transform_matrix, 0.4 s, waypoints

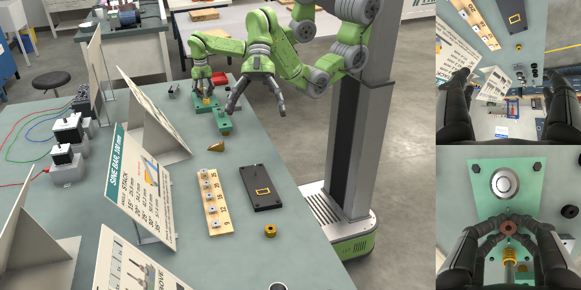R 541 -256 42, 0 0 -100, -100 10 0, 5, tips 19 -10 146, 18 11 146, -18 13 146, -18 -12 146. L 535 436 285, 30 57 -77, -88 47 0, 126, tips 18 74 147, 18 -74 147, -18 -74 147, -18 74 147. Base. Camera 830 1263 737, -18 -82 -54, -96 26 -8
right matrix: -0.099 -0.995 0.004 0.541 -0.995 0.099 0.000 -0.256 -0.001 -0.004 -1.000 0.042; gripper: 0.005; thumb: 0.019 -0.010 0.146; index: 0.018 0.011 0.146; middle: -0.018 0.013 0.146; ring: -0.018 -0.012 0.146
left matrix: -0.360 -0.882 0.304 0.535 -0.676 0.471 0.566 0.436 -0.643 -0.002 -0.766 0.285; gripper: 0.126; thumb: 0.018 0.074 0.147; index: 0.018 -0.074 0.147; middle: -0.018 -0.074 0.147; ring: -0.018 0.074 0.147
base: 0.000 0.000 0.000

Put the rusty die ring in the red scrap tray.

right matrix: -0.099 -0.995 0.001 0.541 -0.995 0.099 0.000 -0.256 0.000 -0.001 -1.000 0.050; gripper: 0.000; thumb: 0.019 -0.003 0.144; index: 0.018 0.004 0.143; middle: -0.018 0.003 0.143; ring: -0.018 -0.002 0.143
left matrix: -0.360 -0.882 0.304 0.535 -0.676 0.471 0.566 0.435 -0.643 -0.002 -0.766 0.285
